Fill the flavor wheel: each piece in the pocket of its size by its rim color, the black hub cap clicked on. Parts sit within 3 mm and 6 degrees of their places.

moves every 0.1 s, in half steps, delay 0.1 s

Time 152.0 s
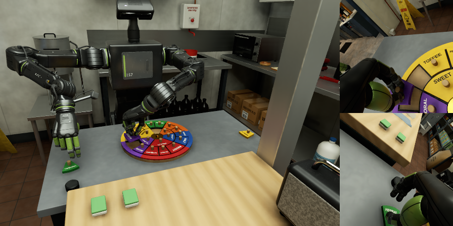C526 R418614403502600495526494404028t515525625i524568625m506568626r490540566l479539559e350550473 L469613436489599498595510470002t515461624i525442625m506445625r490458556l478458551e532562492

R482500496 L505516504491500512500
R492500499499504502500 L503512503495500507500
L501506503t502490497i497508497m500503499r500499500
R501498503500502500500
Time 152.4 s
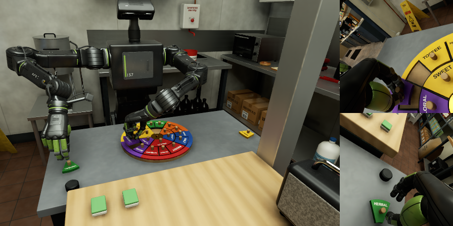C526 R414614401501600495519495402028t515525625i524568625m506568626r490540566l479539559e349550473 L469617436481598493594516469002t515461624i525442625m506445625r490458556l478458551e535566493

L501498503497500501500
hold
L503498503500500500500
hold
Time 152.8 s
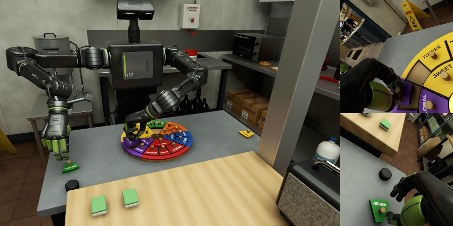C526 R415614401501600495518495402028t515525625i524568625m506568626r490540566l479539559e350550473 L469617435480598492594516469003t516461624i523442625m506446625r490457556l478458551e536566493

hold
hold
hold
R502496505 L502496505
R504496506 L504496506
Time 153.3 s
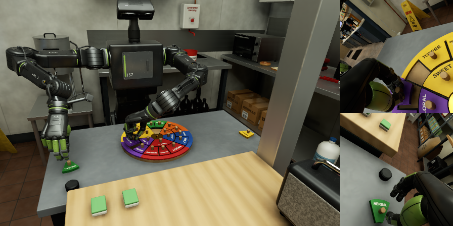C526 R415614401501600495518495402028t515525625i524568625m506568626r490540566l479539559e350550473 L469617435481598492594516469003t516461624i523442625m506446625r490457556l478458551e535566493

hold
hold
L501498503
hold
R501504503t500506500i500496501m500494500 L501500503500502500500
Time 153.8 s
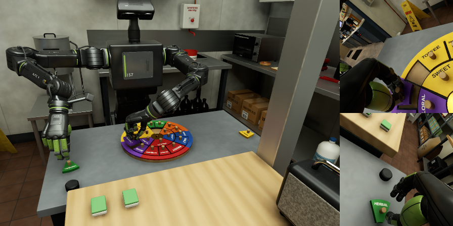C526 R415614402501600495518495402028t515525625i524568625m506568626r490540566l479539559e350550473 L470617436481598492594516469003t516461624i523442625m506446625r490457556l478458551e536566494

R502520505 L504506506498506499500
R504534508t500506500i500495500m500494500 L504510506497508501500t500489496i499508497m500501499
R504538508t500506500i500493500m500494500 L503510503
R502532505t500505500i500493500m500494500 L503508503500502500500
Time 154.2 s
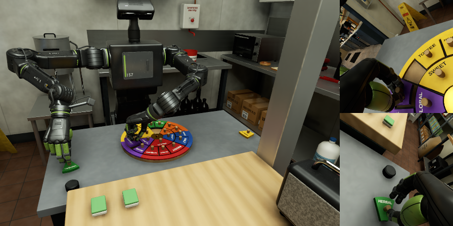C526 R415619402501600495518495402016t515531625i524564626m506562626r490540566l479539559e350552472 L470619436480598492592516465003t516461624i524442625m506446625r490457556l478458551e536567493

R501520503t500505500i499494500m500494500 L506504507
R501508503t500506499i499493499m500494499 L510500508
Rt500506499i500493499m500494499 L512496509
R503498503t500504499i500497499m500498499 L508498507501500496500
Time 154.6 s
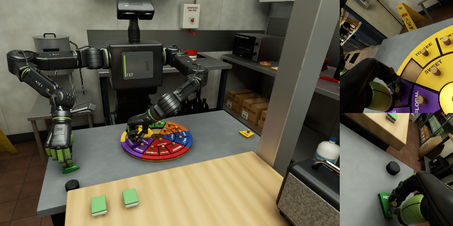C526 R415624402501600495518495402005t515536625i524557626m506555626r490540566l479539559e351553472 L471620437480598492592516465002t515461624i524442625m506445625r490457556l478458551e536568494

Rt501508497i499497498m500497498r500500498l500500499 L501504503509500486500
Rt501513495i498496497m500496497r500500497l500500497 L494508498515500478500
Ri498495498l501500497 L493508497512500479500
Ri498494498r500500497 L496504500507500486500
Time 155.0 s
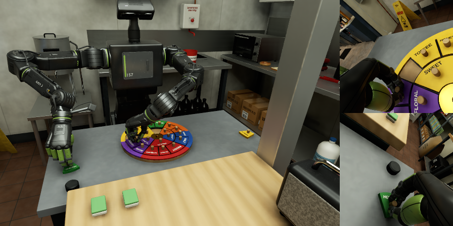C526 R415624402501600495518495402003t515537624i524557625m507555625r490540564l478539558e351553471 L471621436491600499594508466002t515461624i524442625m506445625r490457556l478458551e531566492

Rt501510497r500500497l501501498
Ri499493498m499495498l500500498
Rr500500497l500500498 Lt501491497i498510497m500503499
Rr500500497l500500498
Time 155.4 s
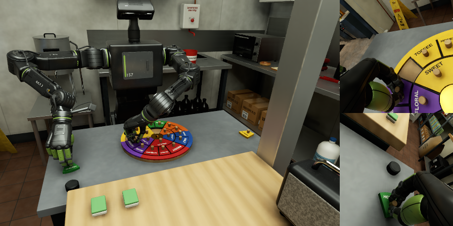C526 R416624402501600495518495402003t515537624i524557626m506555625r490540561l479540555e351553471 L471621436495600502594505466002t515460624i524441625m506445625r490457556l478458551e527565491

R499492502 Lt501494498i499506498m500502499
R501478503m500497498r500501497l500501498e499488502 Lt500499500i500501500m500500499
R504466506500496500500 L500498504t500502500i500498500m500498500
R511460511500490500500 Lt500504500i500496500m500496500e496514500
